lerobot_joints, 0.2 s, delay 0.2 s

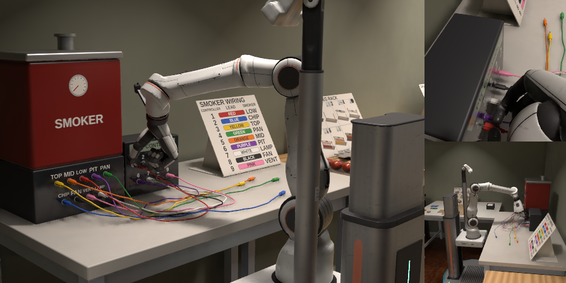R joints -19 0 104 -43 72 114, 622 120 99, 48 38 -79, -2 -90 -44, 0, tips 24 52 154, 26 79 157, 10 64 90, -15 60 80, -31 59 73. Torso joints 349. Base. Camera -844 1197 522, 71 -68 -18, -69 -72 0
{"j1.pos": -19.1, "j2.pos": -0.2, "j3.pos": 103.7, "j4.pos": -43.3, "j5.pos": 72.2, "j6.pos": 114.0, "grip.pos": 0, "thumb_x.pos": 24.3, "thumb_y.pos": 52.3, "thumb_z.pos": 154.5, "index_x.pos": 26.2, "index_y.pos": 79.3, "index_z.pos": 156.6, "middle_x.pos": 9.6, "middle_y.pos": 63.9, "middle_z.pos": 90.3, "ring_x.pos": -14.5, "ring_y.pos": 60.5, "ring_z.pos": 80.4, "little_x.pos": -31.3, "little_y.pos": 58.8, "little_z.pos": 73.2, "t1.pos": 349.5, "forward.pos": 0.0, "left.pos": 0.0, "turn_left.pos": 0.0}

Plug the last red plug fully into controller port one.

{"j1.pos": -19.0, "j2.pos": 0.6, "j3.pos": 103.0, "j4.pos": -43.3, "j5.pos": 72.1, "j6.pos": 113.9, "grip.pos": 0, "thumb_x.pos": 27.0, "thumb_y.pos": 66.5, "thumb_z.pos": 148.6, "index_x.pos": 28.9, "index_y.pos": 66.3, "index_z.pos": 149.6, "middle_x.pos": 9.6, "middle_y.pos": 63.8, "middle_z.pos": 89.1, "ring_x.pos": -14.5, "ring_y.pos": 61.4, "ring_z.pos": 79.2, "little_x.pos": -31.1, "little_y.pos": 58.7, "little_z.pos": 73.0, "t1.pos": 349.5, "forward.pos": 0.0, "left.pos": 0.0, "turn_left.pos": 0.0}
